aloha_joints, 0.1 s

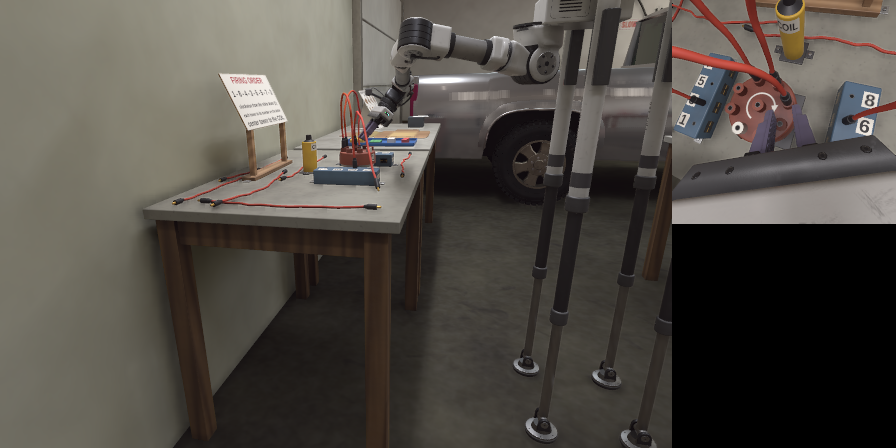R joints -28 104 107 115 -58 -88 -120, 769 -128 924, 58 31 -75, 47 -88 0, 24. Torso joints 663. Base. Camera 450 1411 1102, 26 -92 -31, -96 -26 -3
[-0.486, 1.810, 1.870, 2.004, -1.012, -1.530, -2.096, 0.21, 0.663, 0.000, 0.000, 0.000]

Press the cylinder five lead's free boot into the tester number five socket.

[-0.618, 1.848, 1.787, 2.139, -1.097, -1.465, -1.991, 0.40, 0.663, 0.000, 0.000, 0.000]
